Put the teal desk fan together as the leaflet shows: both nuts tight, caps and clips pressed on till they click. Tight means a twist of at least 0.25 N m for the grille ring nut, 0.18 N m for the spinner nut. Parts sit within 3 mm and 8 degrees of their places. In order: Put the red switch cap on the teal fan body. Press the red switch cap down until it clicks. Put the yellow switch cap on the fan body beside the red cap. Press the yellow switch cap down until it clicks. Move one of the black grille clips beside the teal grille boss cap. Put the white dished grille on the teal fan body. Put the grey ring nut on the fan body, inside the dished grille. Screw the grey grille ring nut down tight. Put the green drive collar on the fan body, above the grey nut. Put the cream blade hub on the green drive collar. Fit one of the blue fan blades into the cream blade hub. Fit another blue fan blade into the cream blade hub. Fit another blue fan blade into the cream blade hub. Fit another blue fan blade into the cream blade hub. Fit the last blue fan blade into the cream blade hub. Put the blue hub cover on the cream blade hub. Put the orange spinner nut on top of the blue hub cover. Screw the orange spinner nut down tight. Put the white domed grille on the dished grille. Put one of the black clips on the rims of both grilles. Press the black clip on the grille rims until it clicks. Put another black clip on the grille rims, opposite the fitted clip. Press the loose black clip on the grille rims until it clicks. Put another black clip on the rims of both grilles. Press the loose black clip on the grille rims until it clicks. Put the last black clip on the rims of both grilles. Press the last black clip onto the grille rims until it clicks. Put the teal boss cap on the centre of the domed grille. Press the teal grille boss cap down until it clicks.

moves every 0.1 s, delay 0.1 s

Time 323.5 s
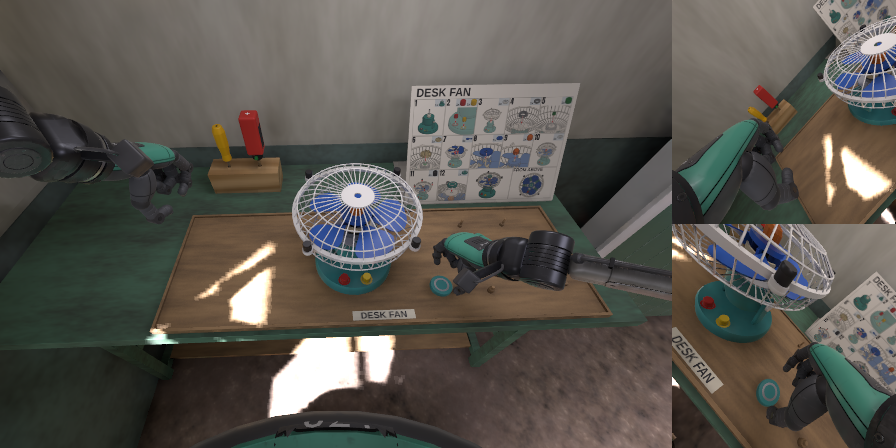C550 R559637328499600500468500595037t515511624i515583625m506543574r490540566l479539560e625550257 L437587331499600500479500402014t518474607i517432608m506457574r490460566l479461559e374537243 E500549

R500510502
hold
hold
R500500500
R500505500
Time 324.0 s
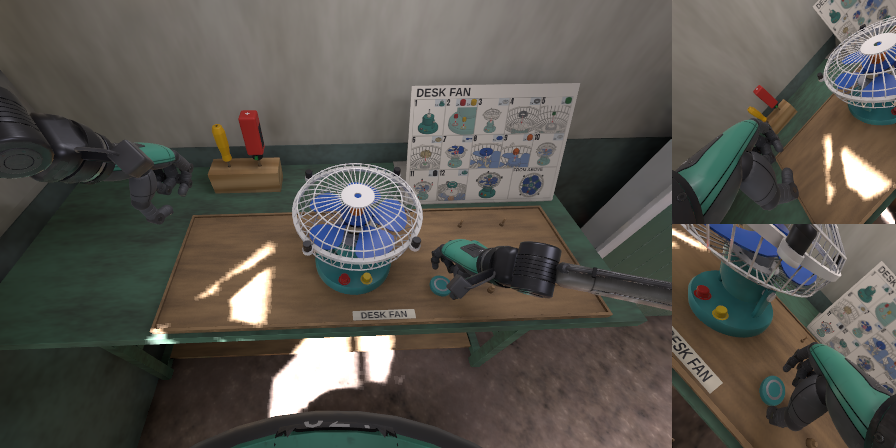C549 R559639329499600500469500595037t515511624i515583625m506543574r490540566l479539560e625551258 L437587331500600500479500402014t518474607i517432608m506457574r490460566l479461559e374537243 E500549

R501511500500501500500t500503500i500497500
R501514499t500506500i500494500
R501512499
R499507500t500504500i500495500
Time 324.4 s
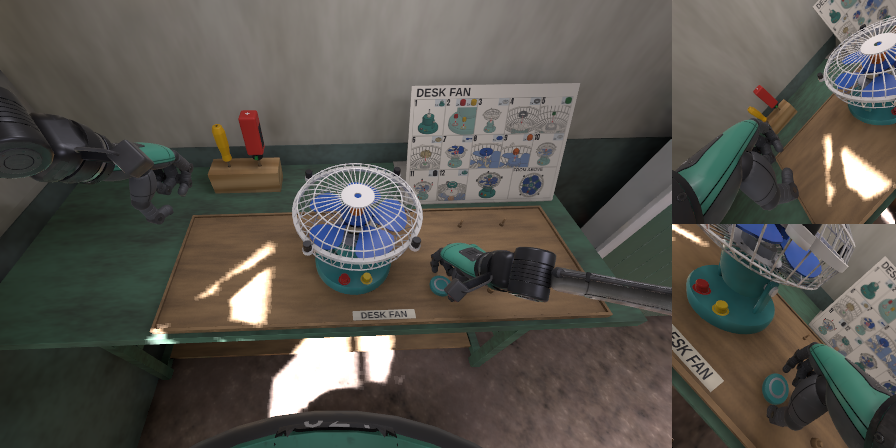C549 R559644329500600500469500595032t515514624i515579625m506543574r490540566l479539560e624553258 L437587331500600500479500402014t518474607i517432608m506457574r490460566l479461559e374537243 E500549

Rt500503500i500495500
Rt500503500
Rt500502500i500498500l500500499
Rt501503500i501497500m500500497r500500497l500500498
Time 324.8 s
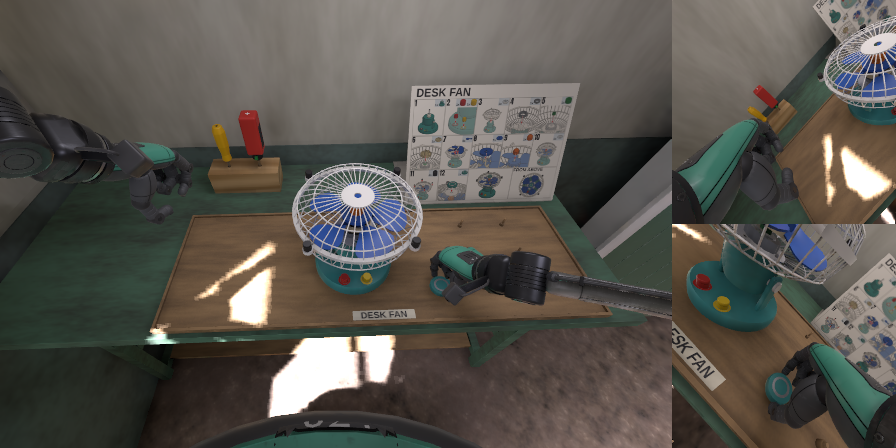C549 R559645329499600500469500595028t515516624i515576625m506543574r490540566l479539560e624554259 L437587331500600500479500402014t518474607i517432608m506457574r490460566l479461559e374537243 E500549

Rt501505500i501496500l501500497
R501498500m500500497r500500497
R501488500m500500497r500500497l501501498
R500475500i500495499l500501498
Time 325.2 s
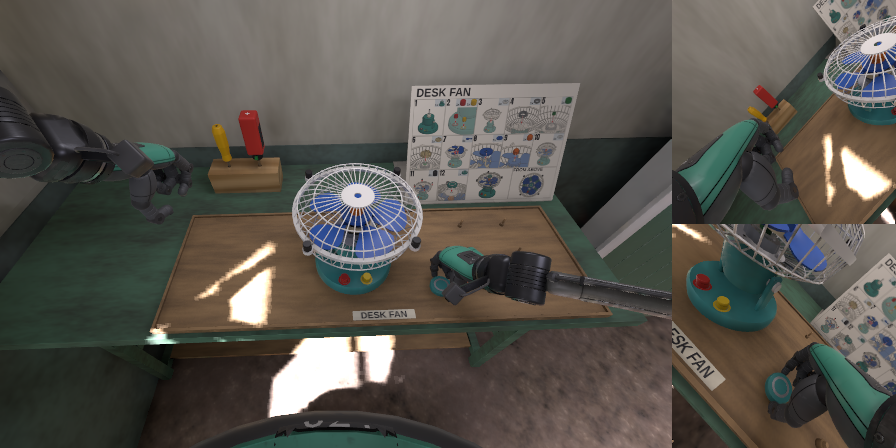C549 R559644329500600500469500595027t515517625i515576626m507543571r490540563l479539557e624553258 L437587331500600500479500402014t518474607i517432608m506457574r490460566l479461559e374537243 E500549

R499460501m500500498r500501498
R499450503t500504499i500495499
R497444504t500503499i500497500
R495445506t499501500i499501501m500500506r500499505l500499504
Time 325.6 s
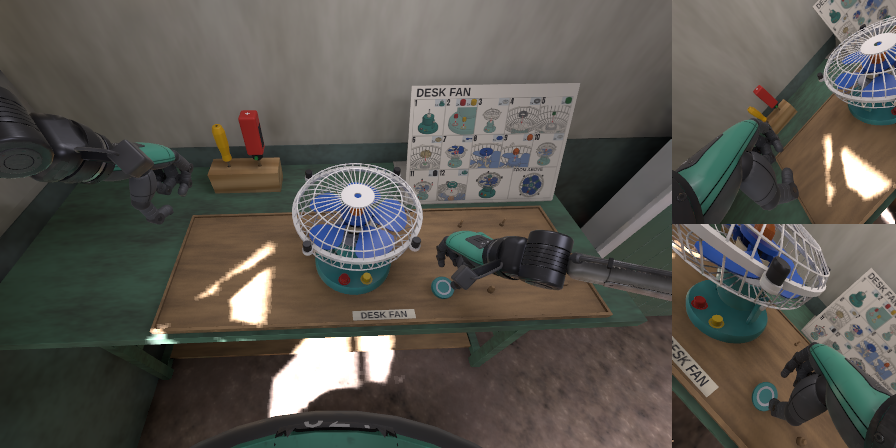C549 R559627329499600500470499595020t516522624i516570624m507543569r490541561l479540555e627546254 L437587331500600500479500402014t518474607i517432608m506457574r490460566l479461559e374537243 E500549

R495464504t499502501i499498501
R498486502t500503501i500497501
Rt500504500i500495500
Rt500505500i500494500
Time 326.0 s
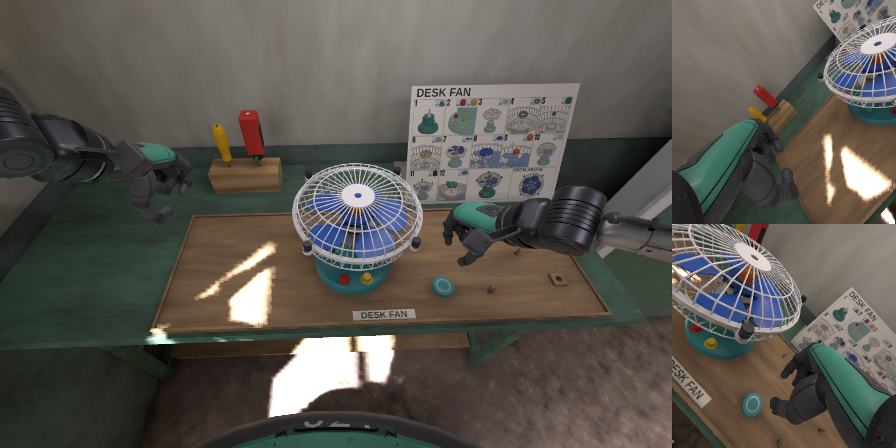C549 R557615331499600500469500595016t515524625i515568626m507543574r490540566l479539559e627544254 L437587331500600500479500402014t518474607i517432608m506457574r490460566l479461559e374537243 E500549

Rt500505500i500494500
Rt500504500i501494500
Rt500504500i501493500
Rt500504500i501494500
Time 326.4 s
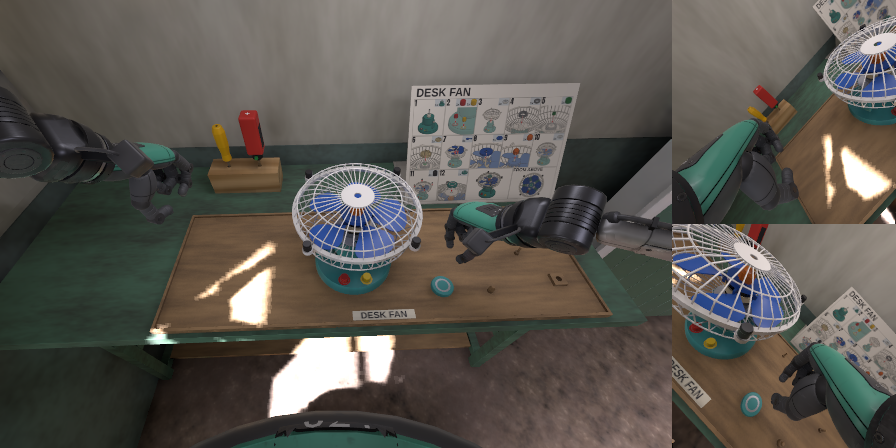C549 R557615331499600500469500595008t515530625i516561626m507543575r490540566l479539559e627544254 L437587331500600500479500402014t518474607i517432608m506457574r490460566l479461559e374537243 E500549

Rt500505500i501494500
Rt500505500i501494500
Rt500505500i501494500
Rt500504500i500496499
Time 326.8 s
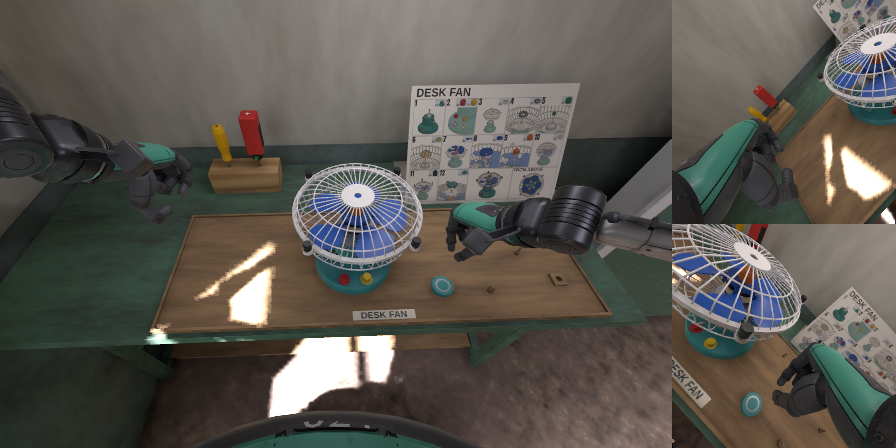C549 R557615331499600500469500595000t515535625i517554626m507543575r490540566l479539559e627544254 L437587331500600500479500402014t518474607i517432608m506457574r490460566l479461559e374537243 E500549

R500499500t499499501i499504501m499500503
Rt499483503i500519504m499501518
Rt499465502i501540502m498519540
Rt500458498i506542499m500550545
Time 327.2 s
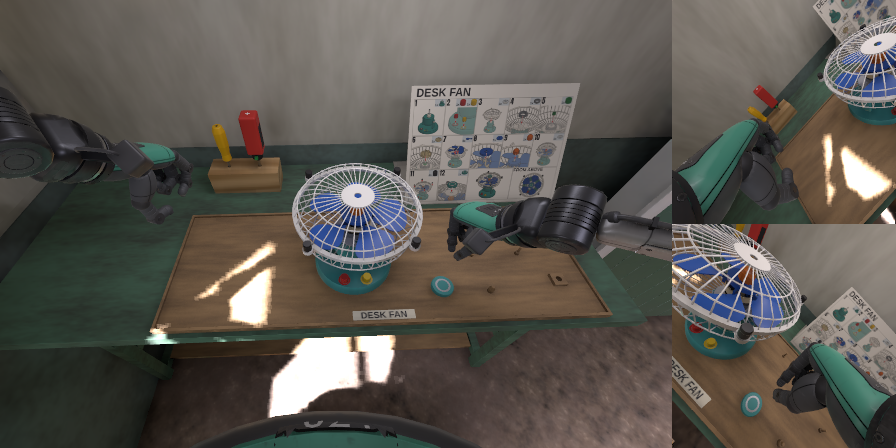C549 R557615331499600500469500595010t515528627i516563628m506543586r490540566l479539559e627544254 L437587331500600500479500402014t518474607i517432608m506457574r490460566l479461559e374537243 E500549

Rt501468496i505534496m501559531
Rt501481495i506517496m502544510
Ri503509497m501521500
Rt500496499
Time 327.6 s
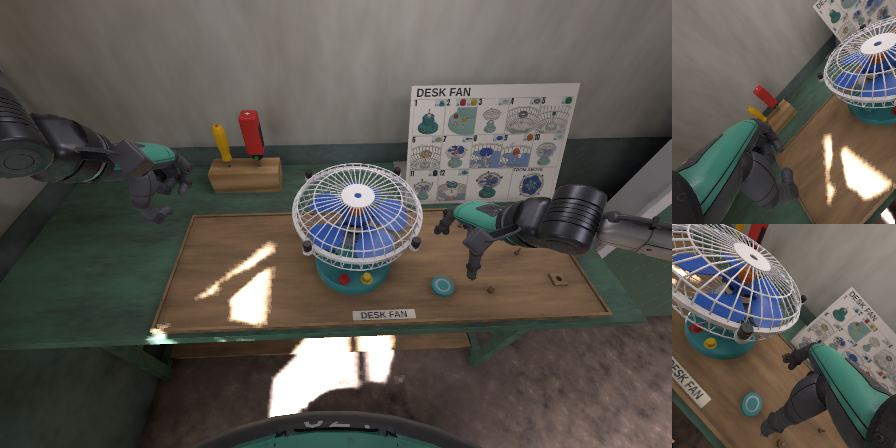C549 R557615331499600500469500595096t515490624i523602625m506602626r490540566l479539559e627544254 L437587331500600500479500402014t518474607i517432608m506457574r490460566l479461559e374537243 E500549

hold
R500503499t500510502i500493501m500496500
R501515498t500516501i500487501m500490500
R502530496t500515501i500485501m500488500
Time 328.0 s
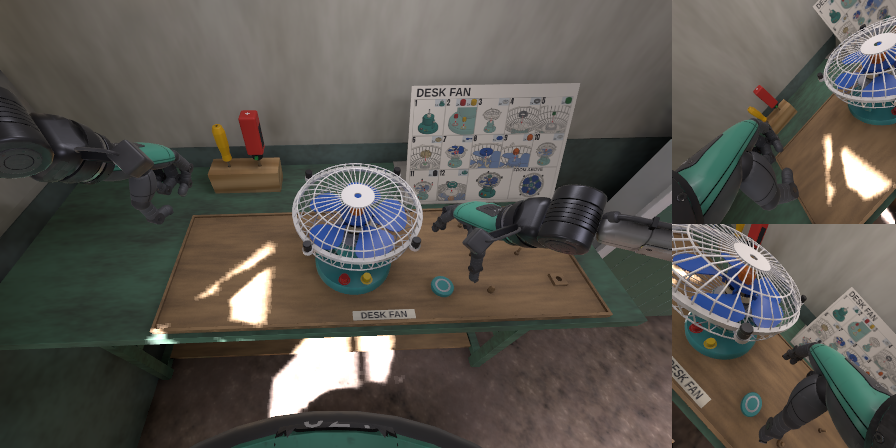C549 R557616331499600500469500595095t515493624i523601625m506604625r490540566l479539559e627545254 L437587331500600500479500402014t518474607i517432608m506457574r490460566l479461559e374537243 E500549

R503543495t500511500i500487500m500488500
R503548494i500494500m500488500
R502543495t500506500i500495500m500489500
R502531496i500497500m500495500
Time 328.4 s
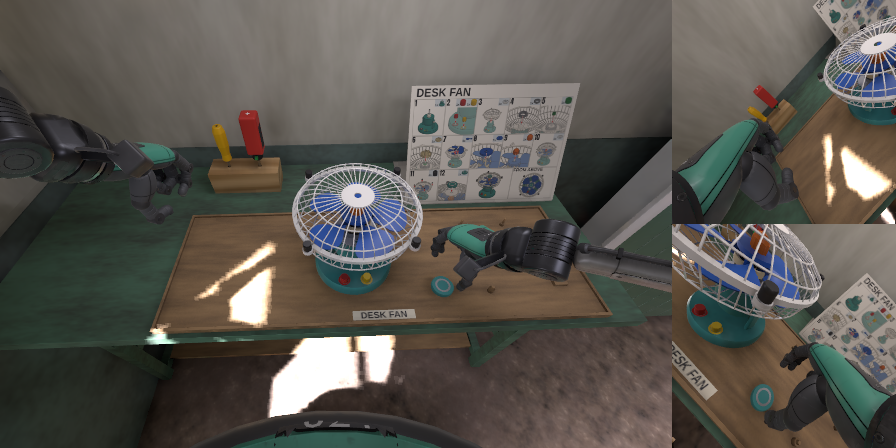C549 R559633328500600500469500595066t515507625i523587625m506588625r490540566l479539559e625550256 L437587331500600500479500402014t518474607i517432608m506457574r490460566l479461559e374537243 E500549

R501516498t500503500m500499500
Rt500511500i500493500m500496500r500501498l500500499
Rt500503500i500498500m500498500r499500500l501500500
R500499500500500499500t500499500i500501500m500499500r500500501l500500501
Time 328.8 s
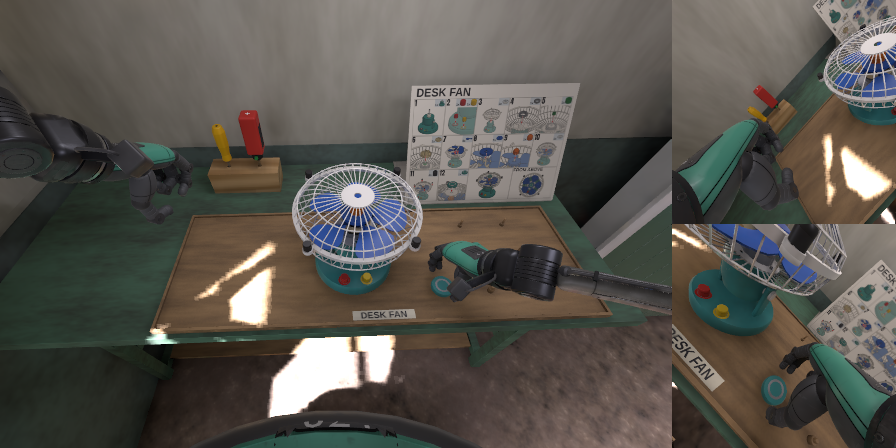C549 R559639328500600500469500595053t515514625i523581625m506583625r490540565l478539559e625552256 L437587331500600500479500402014t518474607i517432608m506457574r490460566l479461559e374537243 E500549

hold
hold
R500506500
R500512500t500502500i500497500m500497500
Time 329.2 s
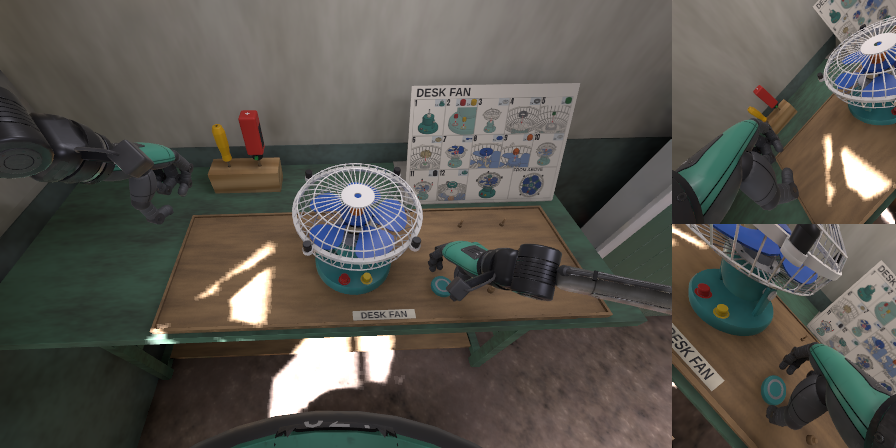C549 R559639328500600500469500595057t515511624i523583625m506583625r490540566l478539560e625552257 L437587331500600500479500402014t518474607i517432608m506457574r490460566l479461559e374537243 E500549

R500515500t500505500i500495500m500495500
R501512500i500495500
R500507499t500504500i500495500m500495500
R500503499t500504500i500495500m500495500
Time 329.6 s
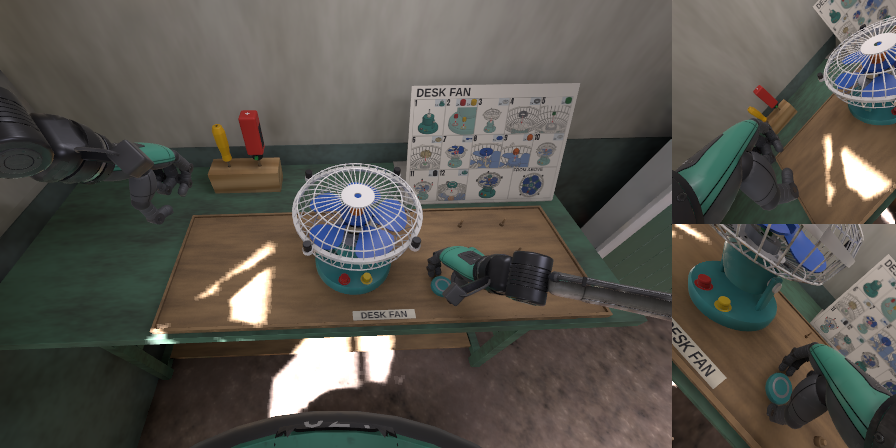C549 R559645328500600500469500595048t515515625i523579625m506579625r490540566l478539560e624555258 L437587331500600500479500402014t518474607i517432608m506457574r490460566l479461559e374537243 E500549

Rt500504500i500495500m500495500
Rt499500500i500495500m501500500
Rt500499500i500498500m500501500
Rt500505499m500498499r500500499l501500499
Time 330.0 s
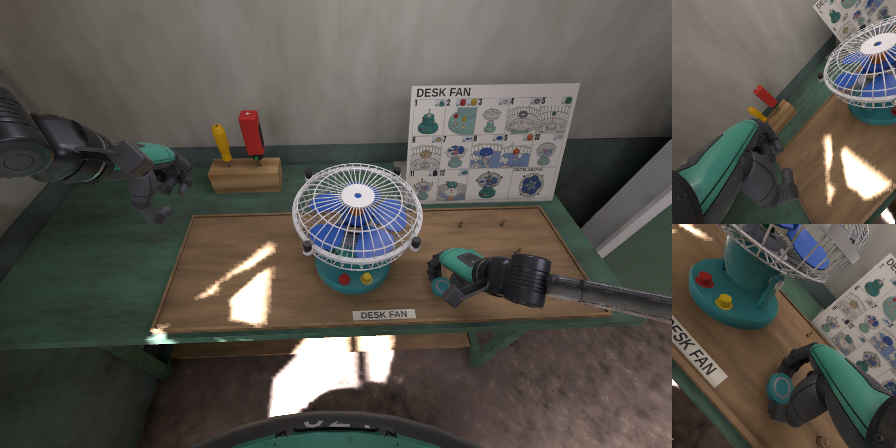C549 R559645328500600500469500595044t515516625i524574625m507576625r490540566l478539560e624555258 L437587331500600500479500402014t518474607i517432608m506457574r490460566l479461559e374537243 E500549

R500498500t501508499m500496499r500500497l501500497
R500487500
R500474501i500497499r500500497l500500497
R500460502r500500497l500500497
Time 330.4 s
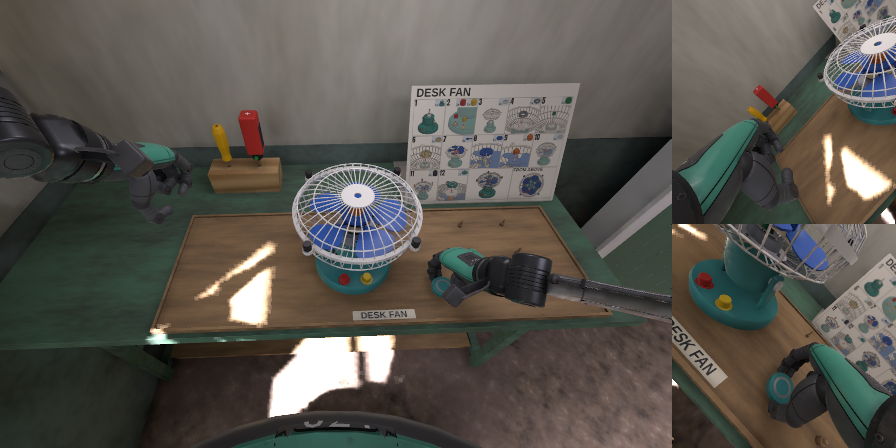C550 R559642328500600500469500595043t515517624i524575626m507576625r490540564l479539557e625553257 L437587331500600500479500402014t518474607i517432608m506457574r490460566l479461559e374537243 E500549

R499450503
R496444504r500501497l500501498
R494443506
R490443509
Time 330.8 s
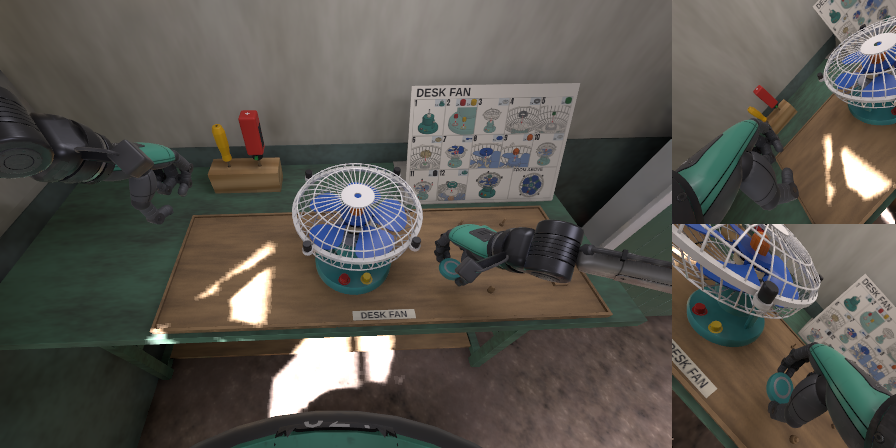C549 R558622329500600500469500595042t515517624i524574625m507575625r491541560l479540554e627546253 L437587331500600500479500402014t518474607i517432608m506457574r490460566l479461559e374537243 E500549

R487445512e499488510
R480447514
R475451517
R466458519
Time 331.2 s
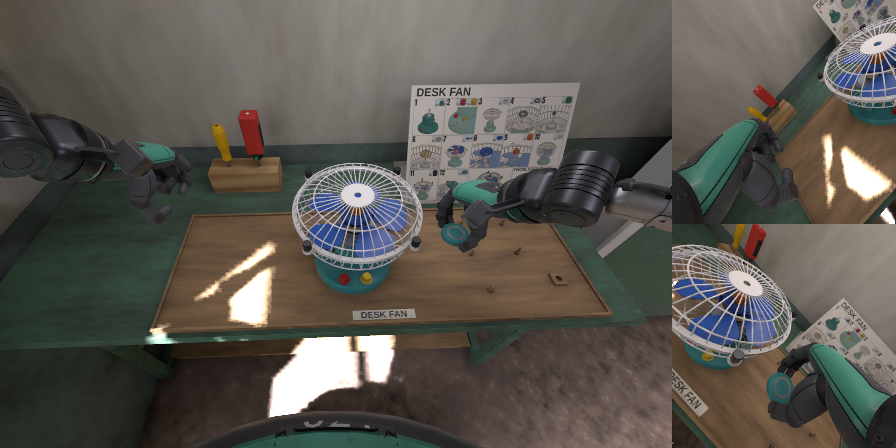C550 R552599334500600500469500595042t515517624i524574625m507575625r491541560l479540554e625542260 L437587331499600500479500402014t518474607i517432608m506457574r490460566l479461559e374537243 E500549

R460466522
R453478523
R450488524
R448497523e462505546
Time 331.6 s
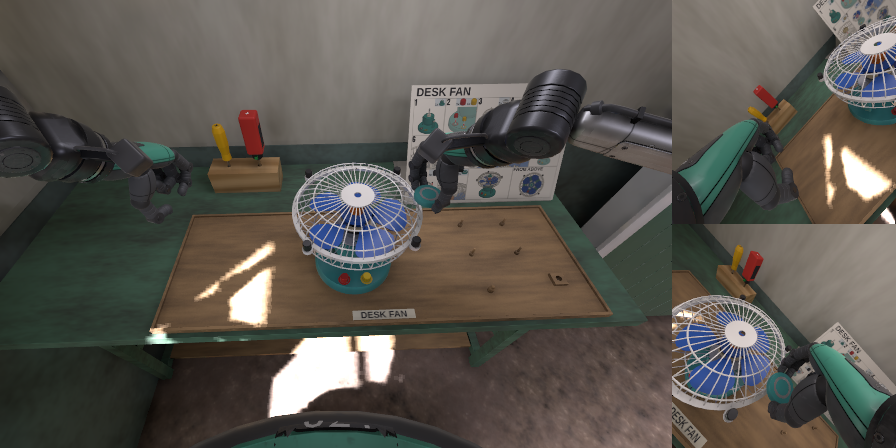C550 R535587343500600499469501595042t515517624i524574625m507575625r491541560l479540554e614544279 L437587331499600500479500402014t518474607i517432608m506457574r490460566l479461559e374537243 E500549

R451503521e461504540
R460506516
R471507512
R485504506
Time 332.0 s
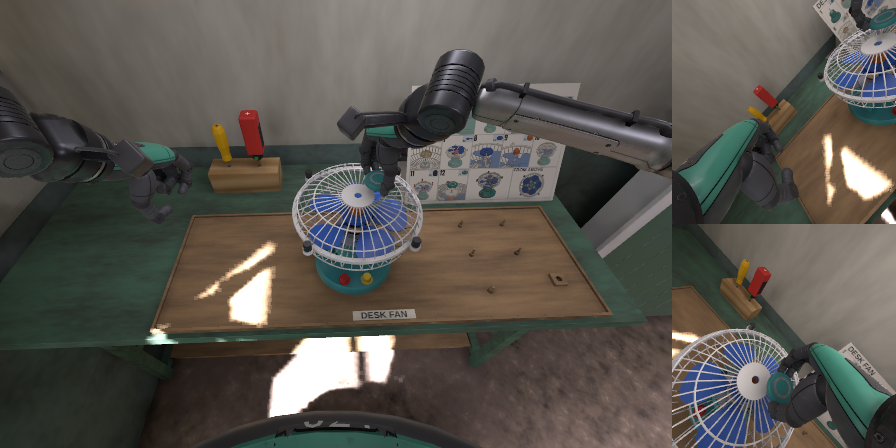C550 R516589350500600499469501595042t515517624i524574625m507575625r491541560l479540554e600546292 L437587331500600500479499402014t518474607i517432608m506457574r490460566l479461559e375537243 E500549

R495502502
R500500500
R500500500501500500500
R500499500
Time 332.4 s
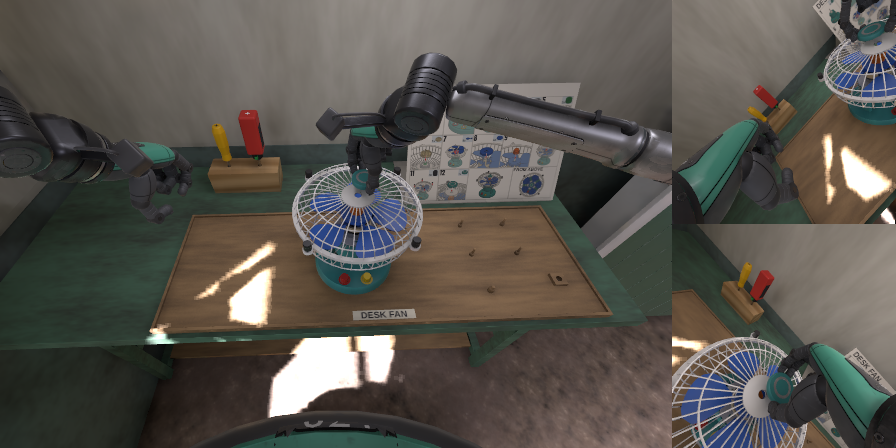C550 R514589352500600500469500595042t515517624i524574625m507575625r491541560l479540554e599546293 L437587331499600500479500402014t518474607i517432608m506457574r490460566l479461559e374537243 E500549

hold
hold
R499500498
R498500496
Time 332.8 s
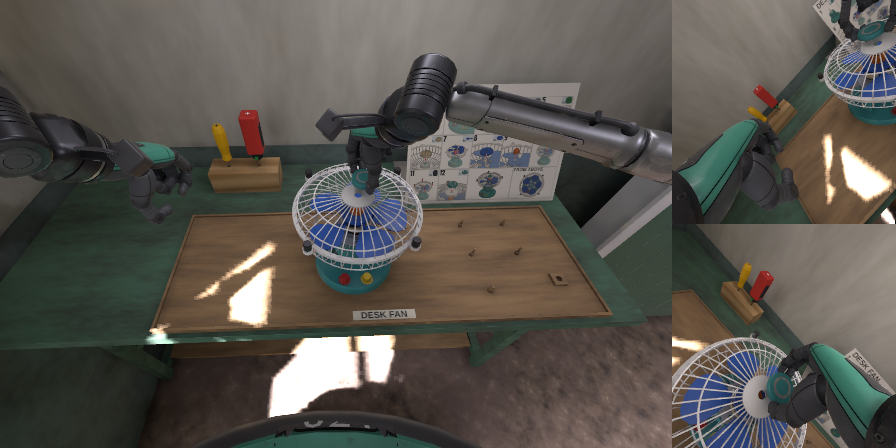C550 R514589351500600500469500595042t515517624i524574625m507575625r491541560l479540554e599546293 L437587331500600500479500402014t518474607i517432608m506457574r490460566l479461559e374537243 E500549

R497501494500500499500
R497500494
R497500495
R497500495500500499500
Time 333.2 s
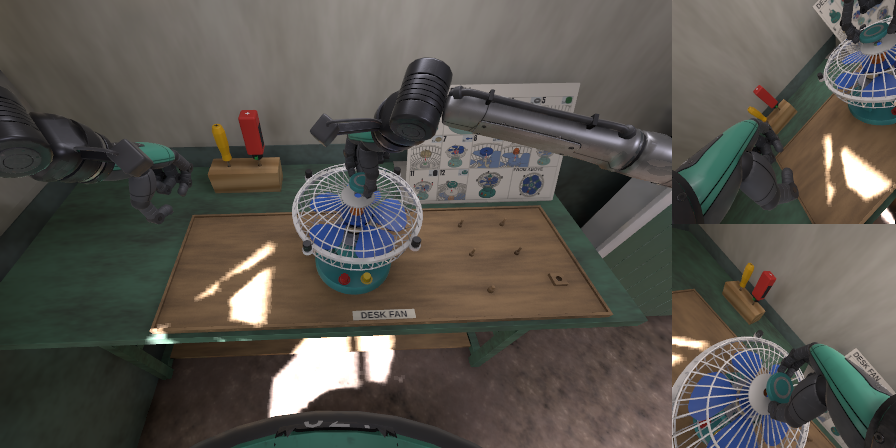C550 R512590349501600500469500595042t515517624i524574625m507575625r491541560l479540554e598546293 L437587331500600500479500402014t518474607i517432608m506457574r490460566l479461559e374537243 E500549

R497501495
R497501494500500499500
R497501494
R497501495500500499500
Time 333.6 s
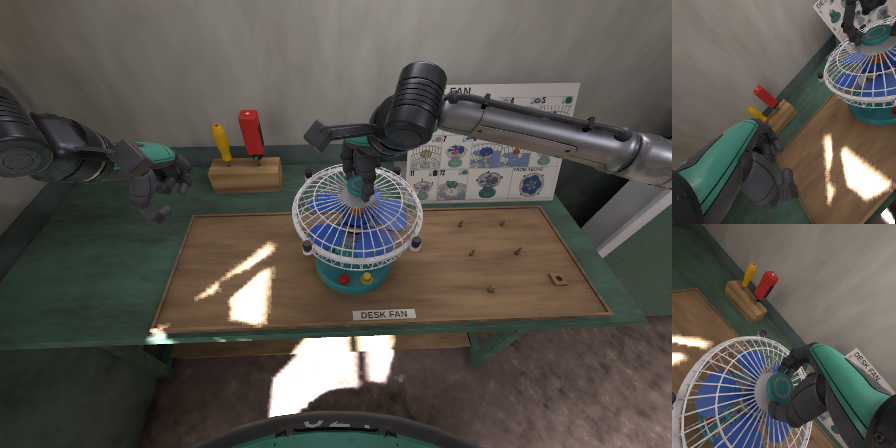C550 R511590347502600500469500595042t515517624i524574625m507575625r491541560l479540554e598547294 L437587331500600500479500402014t518474607i517432608m506457574r490460566l479461559e374537243 E500549

R498503497
R499504498
R500506499t502506499r499501499l500501499
R500505499
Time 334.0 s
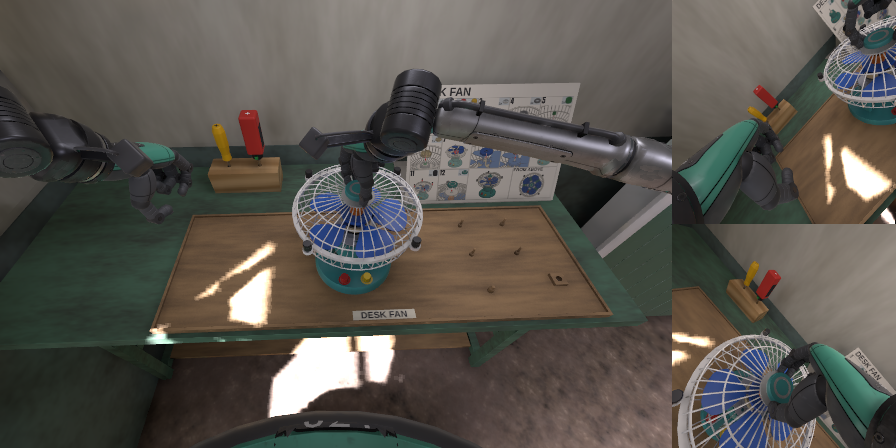C550 R511592346503600500469501595042t516517624i524574625m507575625r490541559l479540554e597547294 L437587331500600500479500402014t518474607i517432608m506457574r490460566l479461559e374537243 E500549

R500503499
R500500500
hold
hold
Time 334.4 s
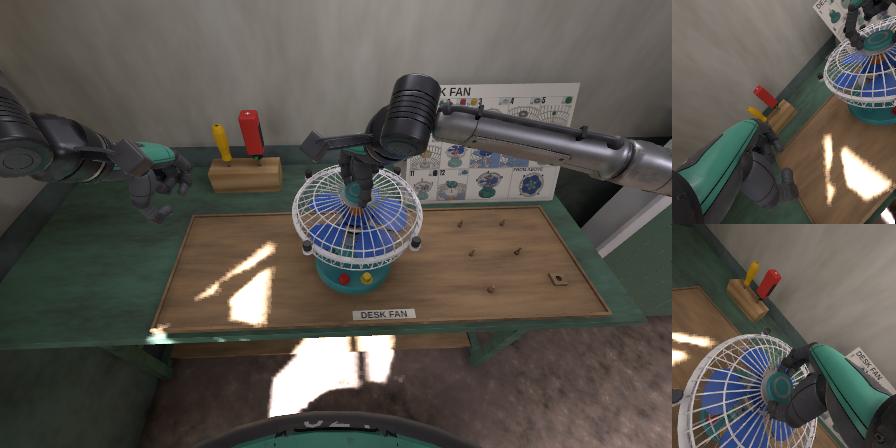C550 R511592346503600501469500595042t517517624i524574625m507575625r490542559l478541553e597548294 L437587331500600500479500402014t518474607i517432608m506457574r490460566l479461559e374537243 E500549

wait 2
Rt499506499
Rt499504500i499498500m500498500
Rt500501500i500499500m500499500
Rt501499500i500501500m500501500
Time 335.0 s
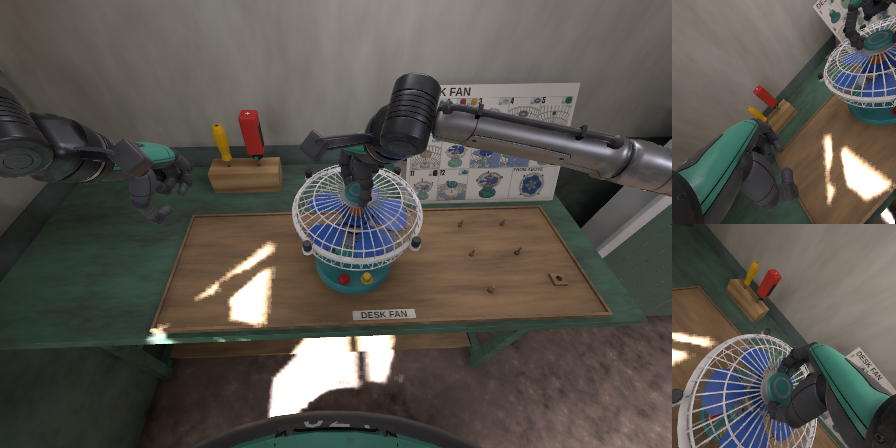C549 R511592346503600501469500595043t516517624i524574625m507575625r490542559l478541553e597548294 L437587331500600500479500402014t518474607i517432608m506457574r490460566l479461559e374537243 E500549

Rt501499500i500502500m500502500
Rt501498500i500503500m500503500
Rt500497500i500503500m500503500
Ri500503500m500504500
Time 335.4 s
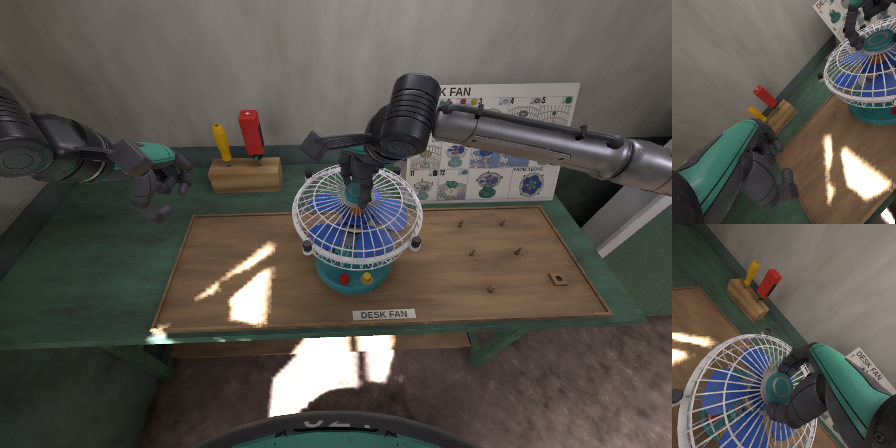C550 R511592346503600500469501595048t517515624i524577625m507578625r490542559l478541553e597548294 L437587331500600500479500402014t518474607i517432608m506457574r490460566l479461559e374537243 E500549

Rm500504500
R500499500t499499500i500502500m500502500r500499503l500500502
Ri500502500r500499505
R500498499t499500500l501498503
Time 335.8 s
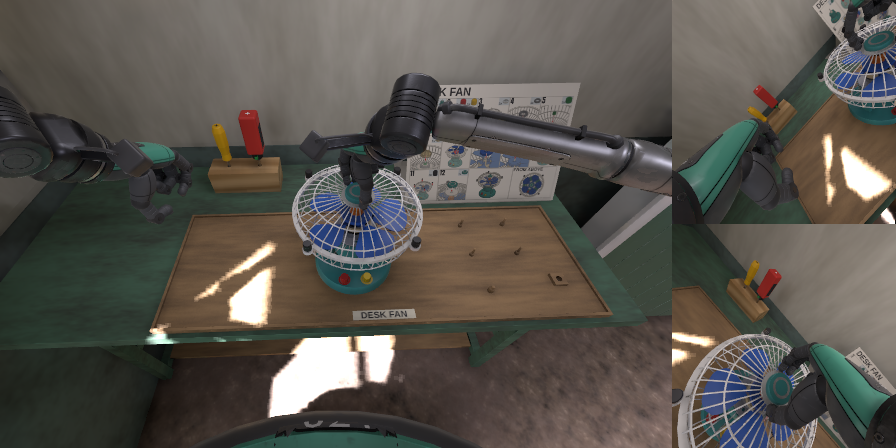C550 R511592346503600500469501595052t516513624i524580625m507581625r490541561l478541555e597548294 L437587331500600500479500402014t518474607i517432608m506457574r490460566l479461559e374537243 E500549

R500495498t499500500r500499504l501498503
R501492498500500501500r500500502
R501491499r500500502l500499502
R501493499499500502500t500504500i500496500m500496500l500500502
